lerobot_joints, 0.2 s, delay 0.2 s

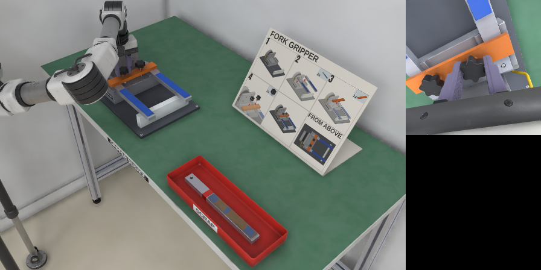R joints 44 110 -81 112 -68 90 156, 663 115 99, 0 0 -100, -100 -7 0, 31. Torso joints 594. Base. Camera 438 -1140 949, 28 68 -68, 92 -38 0
{"j1.pos": 44.3, "j2.pos": 109.9, "j3.pos": -81.5, "j4.pos": 112.2, "j5.pos": -68.4, "j6.pos": 90.1, "j7.pos": 155.5, "grip.pos": 28, "t1.pos": 593.6, "forward.pos": 0.0, "left.pos": 0.0, "turn_left.pos": 0.0}

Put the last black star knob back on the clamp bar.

{"j1.pos": 44.2, "j2.pos": 109.6, "j3.pos": -81.4, "j4.pos": 112.2, "j5.pos": -68.6, "j6.pos": 90.2, "j7.pos": 156.9, "grip.pos": 39, "t1.pos": 594.4, "forward.pos": 0.0, "left.pos": -0.1, "turn_left.pos": 0.0}
